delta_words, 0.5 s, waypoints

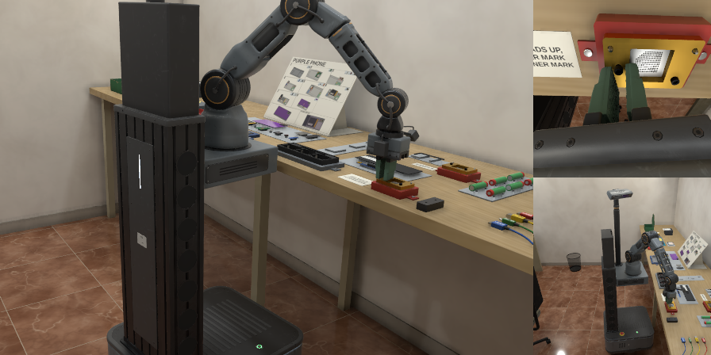R 327 377 1306, 0 100 -1, 75 0 -66, 12. Base. Camera 422, 1 29 96, 100 -4 0

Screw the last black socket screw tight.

R right 14 down 2 near 2 ccw 66 B500500500
